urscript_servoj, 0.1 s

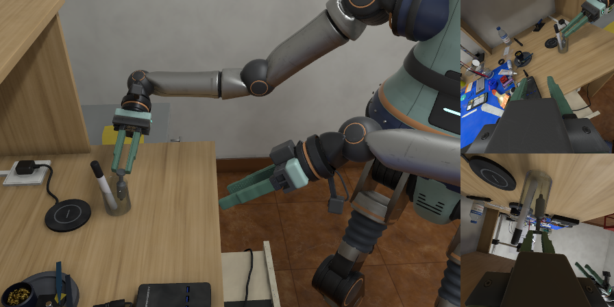R joints 26 37 40 45 74 -88 80, 504 -521 120, 74 54 -40, -64 76 -15, 18. L joints 81 1 -98 85 -143 38 -140, 491 -217 213, 49 -68 -55, -87 -43 -24, 42. Torso joints 359. Camera 892 135 697, -60 -53 -60, -66 75 0
servoj([0.4479, 0.6461, 0.6923, 0.7907, 1.3000, -1.5308, 1.3950]) # right
rq_move(198) # right
servoj([1.4059, 0.0120, -1.7078, 1.4862, -2.5017, 0.6693, -2.4496]) # left
rq_move(120) # left
set_torso([0.359])

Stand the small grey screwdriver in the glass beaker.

servoj([0.4459, 0.6450, 0.6893, 0.7954, 1.2945, -1.5284, 1.3981]) # right
rq_move(147) # right
servoj([1.4064, 0.0124, -1.7075, 1.4871, -2.5015, 0.6697, -2.4495]) # left
